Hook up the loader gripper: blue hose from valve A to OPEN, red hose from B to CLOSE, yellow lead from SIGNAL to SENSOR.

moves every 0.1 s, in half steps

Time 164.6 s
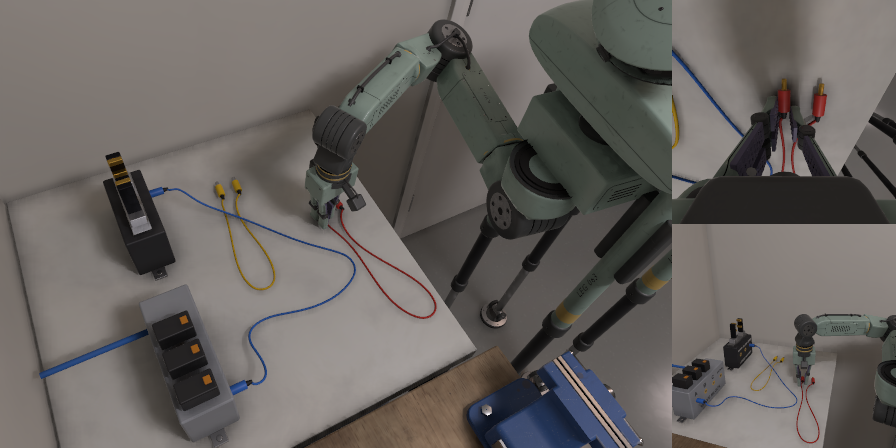C555 R508714409495600506578500563014e565663477

R501492501
R501472501
R497444489500494506500
R492416465496482516500
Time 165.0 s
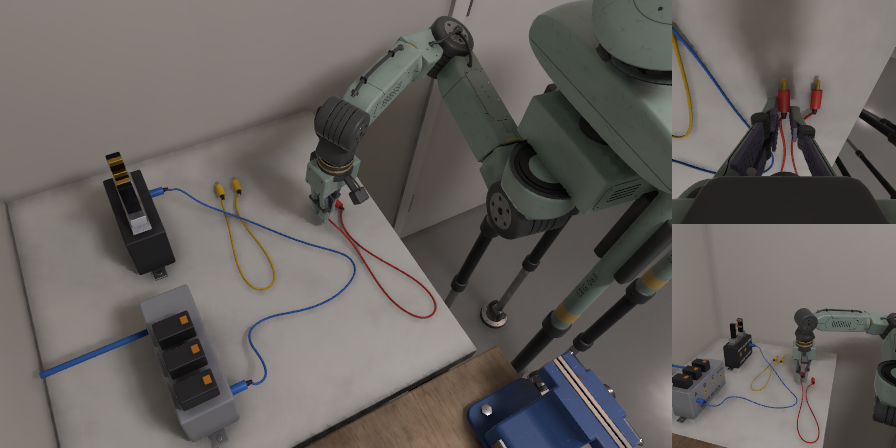C555 R508706407492599506576502565014e565661476

R486410440496468524500e482466481
R481422416498454528500e465470473
R474448399501444525500e442480462
R470468389505438518500e424488453
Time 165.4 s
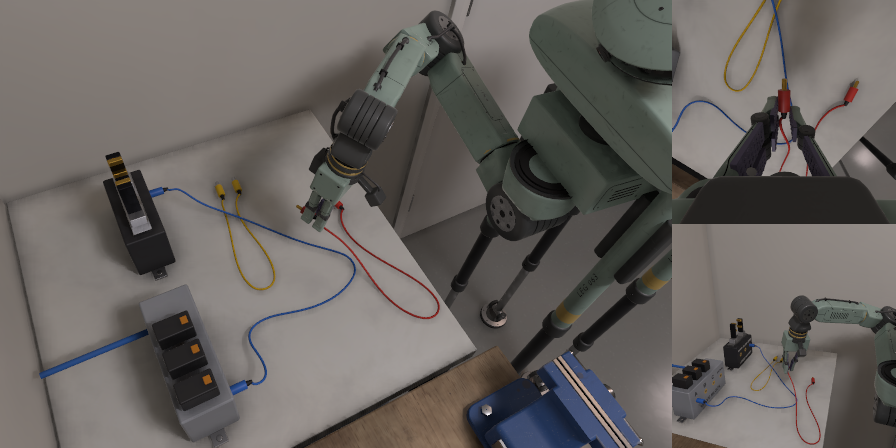C555 R503691389473596499547514587014e558655470

R468482385506434511500e413494440
R467492384507432507500e413496432
R467502386510434504500e417498425
R466508382511432503500e415500412
